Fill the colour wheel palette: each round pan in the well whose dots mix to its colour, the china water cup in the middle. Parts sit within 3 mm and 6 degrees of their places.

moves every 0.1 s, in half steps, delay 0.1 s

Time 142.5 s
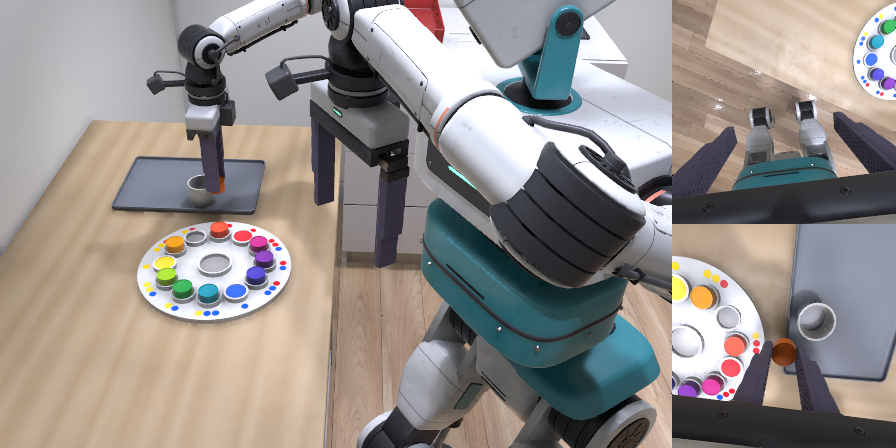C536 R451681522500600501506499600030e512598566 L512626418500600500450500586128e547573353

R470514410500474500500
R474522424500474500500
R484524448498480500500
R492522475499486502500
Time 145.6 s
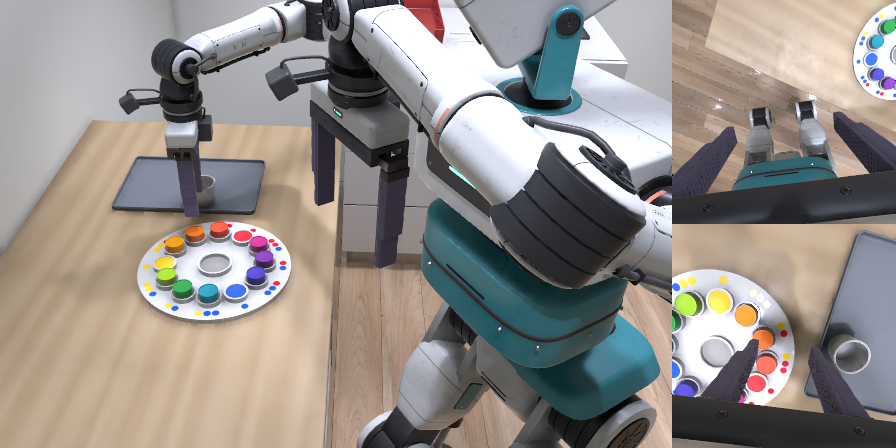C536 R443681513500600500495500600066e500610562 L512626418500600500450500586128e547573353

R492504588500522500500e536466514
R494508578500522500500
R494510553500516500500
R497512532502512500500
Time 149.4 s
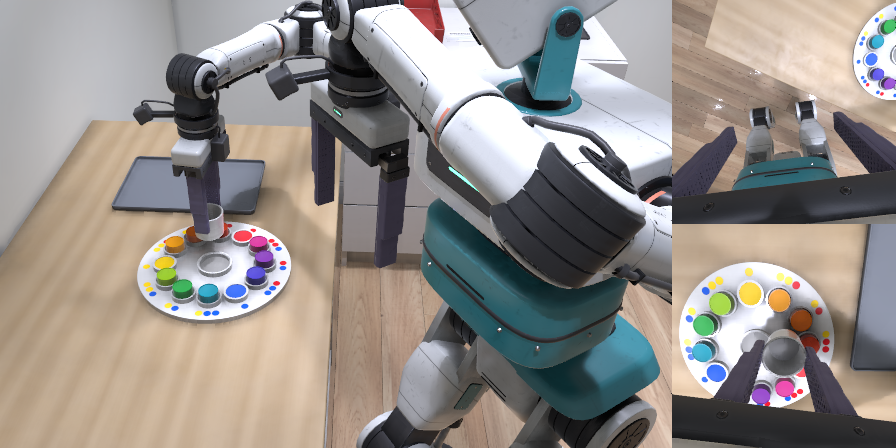C536 R453681493500600500517500599052e492621557 L512626418500600500450500586128e547573353

R510514467e483516481
R505510485
hold
hold
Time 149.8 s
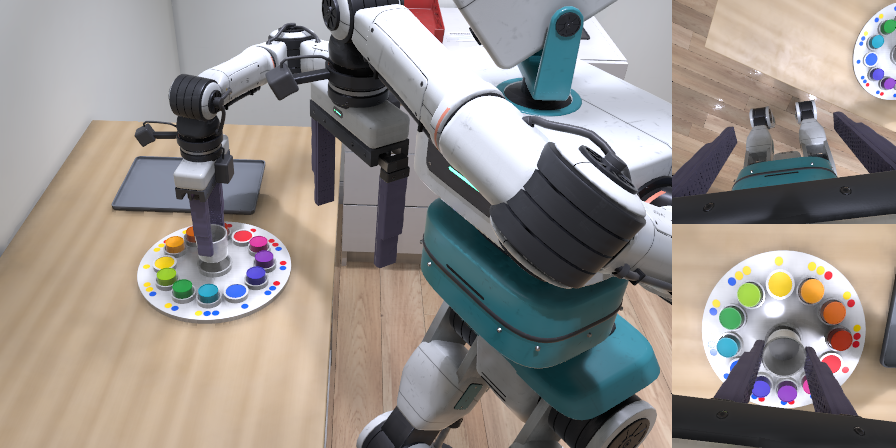C536 R455684484500600500517500599052e487627551 L512626418500600500450500586128e547573353

hold
R500510502
R500522502
R500526502
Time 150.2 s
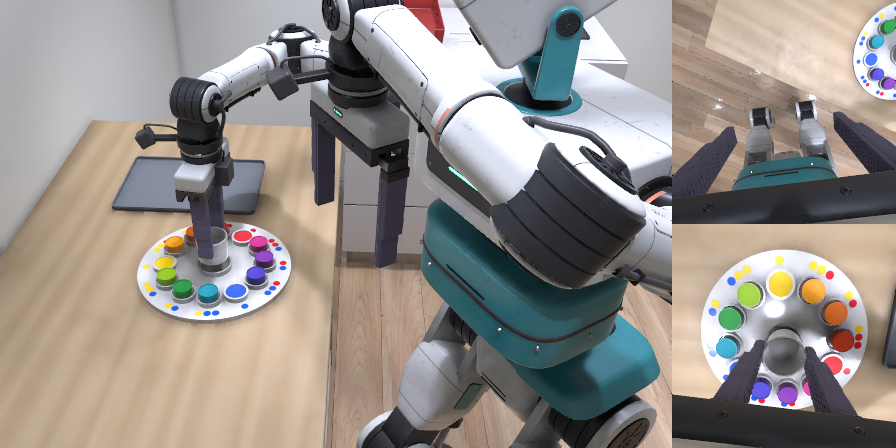C536 R455686484500600500517500599052e487627551 L512626418500600500450500586128e547573353

R502524501
R500516500
R500510500500500500514
hold
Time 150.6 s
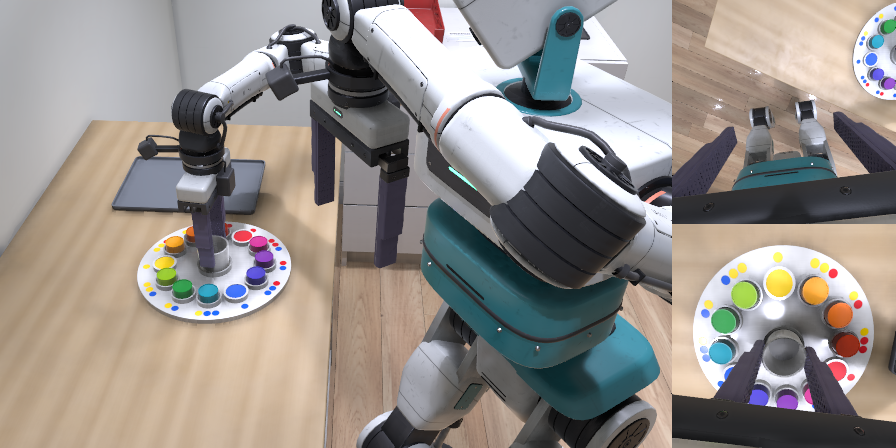C536 R455690484500600500517500599052e488627552 L512626418500600500450500586128e547573353

hold
hold
hold
hold
R500488500
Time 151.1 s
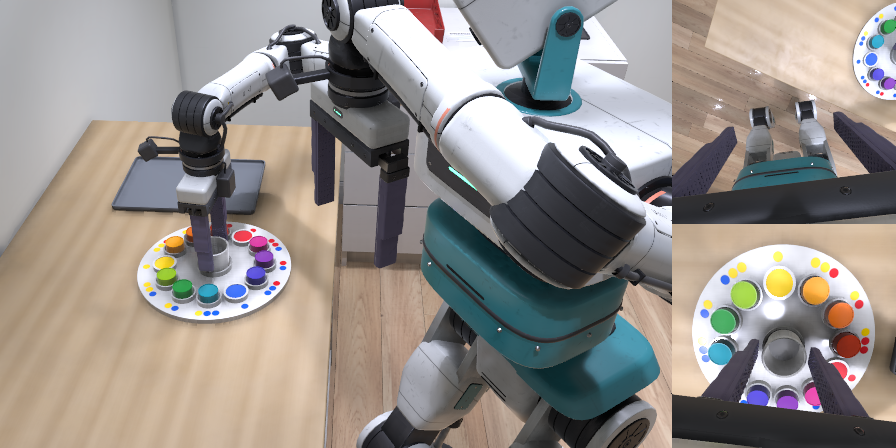C536 R455690484500600500517500599066e488627552 L512626418500600500450500586128e547573353

R500474500500500500540
R500452500500500500540
R500430500500500500540
R500414500500500500540
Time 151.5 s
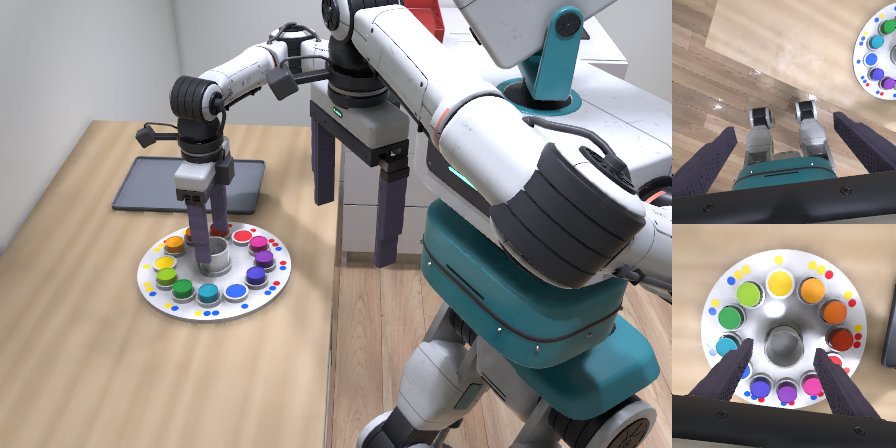C536 R455682484500600500517500599091e488626552 L512626418500600500450500586128e547573353

R502408500500500500526
R502412501
R502424501e481482482
R502446501e487482489
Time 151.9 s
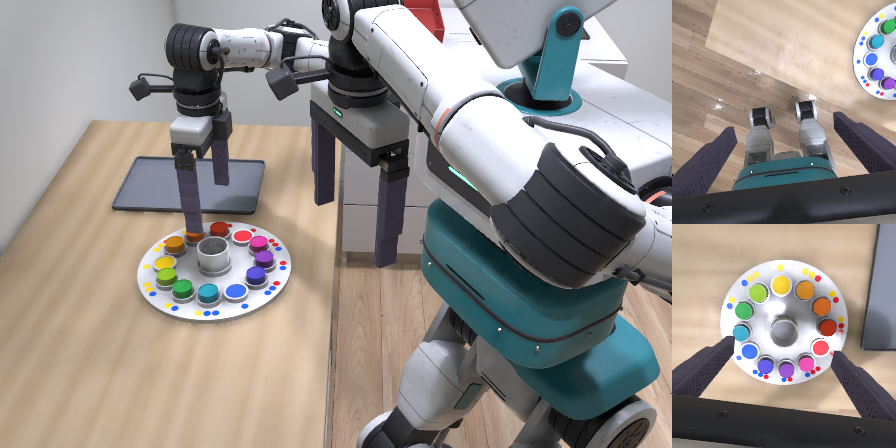C536 R456663484500600499517501599128e484624549 L512626418500600500450500586128e547573353

R500468500e492488494
R500486500
hold
hold
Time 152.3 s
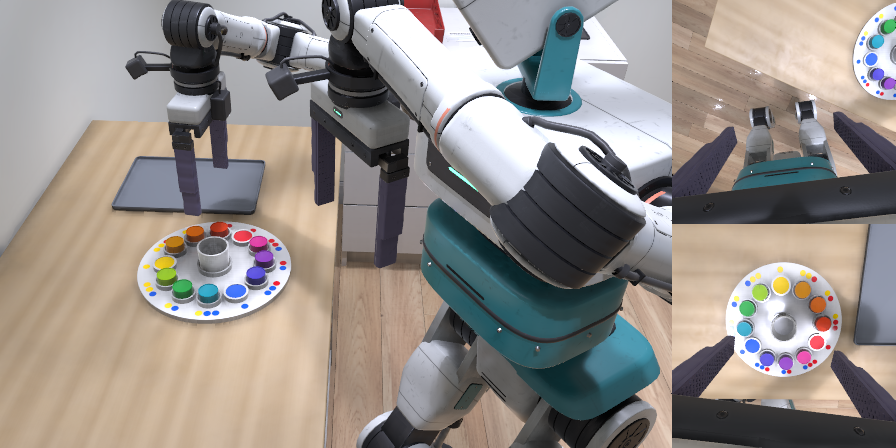C536 R456657485500600500517500599128e482621547 L512626418500600500450500586128e547573353

hold
hold
hold
hold
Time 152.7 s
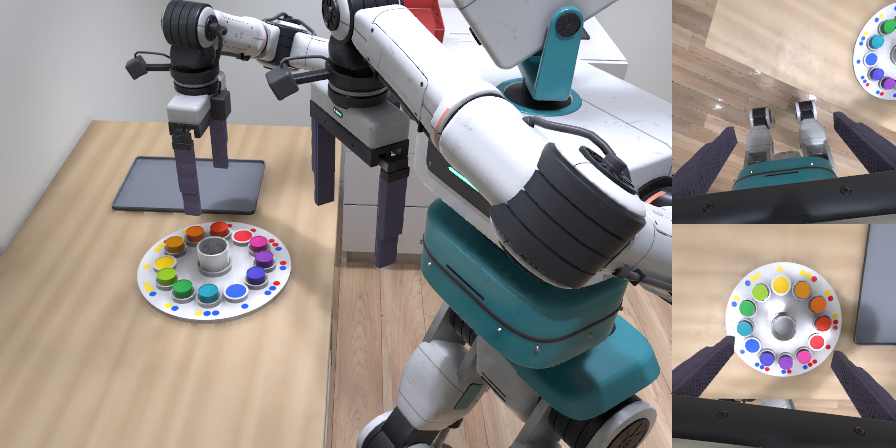C536 R456657485500600500517500599128e482621547 L512626418500600500450500586128e547573353

hold
hold
hold
hold
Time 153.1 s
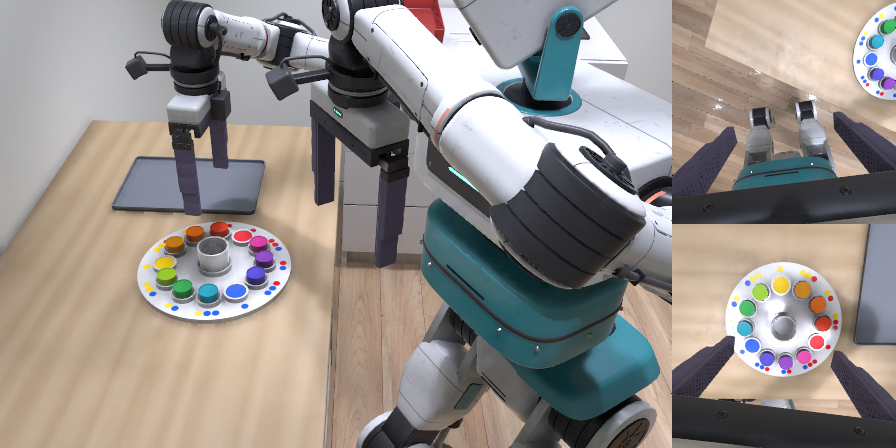C536 R456657485500600500517500599128e482621547 L512626418500600500450500586128e547573353

done
